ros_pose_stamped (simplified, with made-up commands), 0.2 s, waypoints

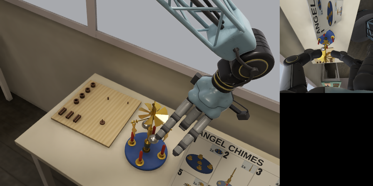R 496 -558 315, 13 21 -97, -83 55 1, 24, tips 0 -25 158, 30 124 157, 0 23 161, -30 125 157. Camera 24 -406 852, 72 1 -70, 10 -99 9
pose: {position: {x: 0.4962, y: -0.5580, z: 0.3146}, orientation: {x: -0.470, y: 0.874, z: 0.062, w: 0.108}}
gripper: {position: 0.0241}
thumb: {thumb_x: 0.0000, thumb_y: -0.0246, thumb_z: 0.1580}
index: {index_x: 0.0303, index_y: 0.1242, index_z: 0.1569}
middle: {middle_x: 0.0000, middle_y: 0.0228, middle_z: 0.1606}
ring: {ring_x: -0.0303, ring_y: 0.1246, ring_z: 0.1571}

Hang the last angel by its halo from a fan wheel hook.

finished: true
